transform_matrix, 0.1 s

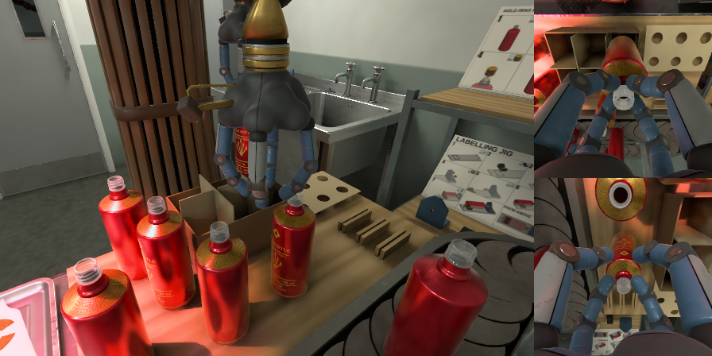R 701 -52 287, 1 0 -100, -74 67 0, 42, tips 0 -31 179, 31 0 179, 0 31 179, -31 0 179. L 435 74 372, 0 0 -100, -74 67 0, 19, tips 0 19 178, 19 0 178, 0 -19 179, -21 0 178. Base. Camera 1022 -260 519, -73 48 -49, 54 84 1
right matrix: -0.668 -0.744 0.006 0.701 -0.744 0.668 0.004 -0.052 -0.007 -0.002 -1.000 0.287; gripper: 0.042; thumb: 0.000 -0.031 0.179; index: 0.031 0.000 0.179; middle: 0.000 0.031 0.179; ring: -0.031 0.000 0.179
left matrix: -0.669 -0.743 -0.004 0.435 -0.743 0.669 0.001 0.074 0.002 0.004 -1.000 0.372; gripper: 0.019; thumb: 0.000 0.019 0.178; index: 0.019 0.000 0.178; middle: 0.000 -0.019 0.179; ring: -0.021 0.000 0.178
base: 0.000 0.000 0.000

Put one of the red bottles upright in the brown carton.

right matrix: -0.668 -0.744 0.005 0.701 -0.744 0.668 0.004 -0.052 -0.007 -0.001 -1.000 0.287; index: 0.030 0.000 0.179
left matrix: -0.669 -0.743 -0.002 0.435 -0.743 0.669 -0.001 0.073 0.002 0.001 -1.000 0.362; gripper: 0.005; thumb: 0.000 -0.006 0.161; index: -0.017 0.000 0.152; middle: 0.000 0.019 0.151; ring: 0.015 0.000 0.152
